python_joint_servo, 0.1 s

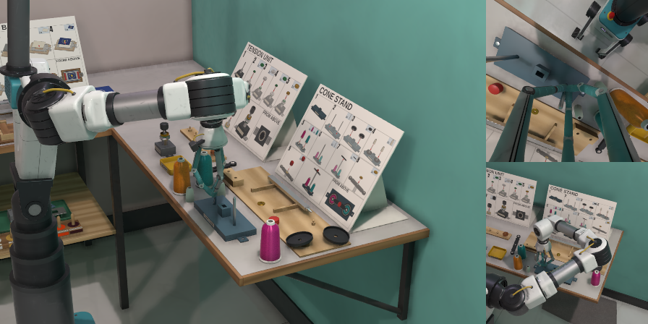R joints 114 39 -117 109 -82 71 150, 476 -108 55, 0 0 -100, -8 100 0, 0, tips 0 -4 198, 0 1 197, -1 6 197. Torso joints 269. Base. Camera -185 -1948 1037, 34 84 -41, 93 -38 0
arm.servo_j([1.991, 0.686, -2.050, 1.894, -1.428, 1.236, 2.613])
arm.gripper.move(0.000)
arm.move_thumb(0.000, -0.004, 0.198)
arm.move_index(0.000, 0.001, 0.197)
arm.move_middle(-0.001, 0.006, 0.197)
torso.move(0.269)
base.move(0.000, 0.000, 0.000)

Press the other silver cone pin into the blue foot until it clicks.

arm.servo_j([1.989, 0.685, -2.051, 1.892, -1.430, 1.234, 2.612])
arm.gripper.move(0.054)
arm.move_thumb(0.000, 0.028, 0.182)
arm.move_index(-0.034, -0.019, 0.175)
arm.move_middle(0.032, -0.018, 0.175)
